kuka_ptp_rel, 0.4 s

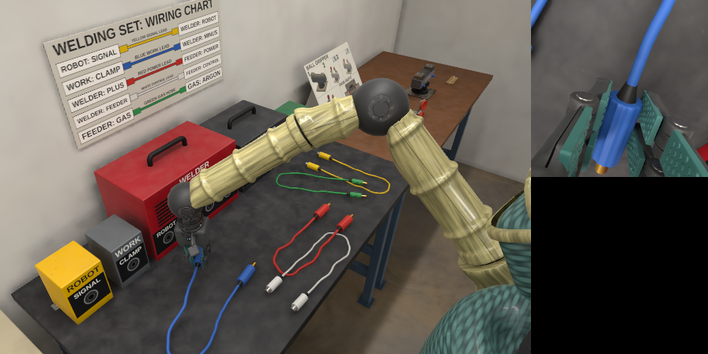R joints 136 -1 35 88 -36 -58 105, 782 55 83, 6 -11 -99, 84 54 0, 26. Torso joints 470. Base. Camera 147 524 932, 52 -61 -60, -76 -64 0

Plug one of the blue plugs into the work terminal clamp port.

PTP_REL {A1 -4.13, A2 -0.06, A3 6.69, A4 -3.64, A5 -5.51, A6 -1.10, A7 -20.68}
GRIP(0.3)
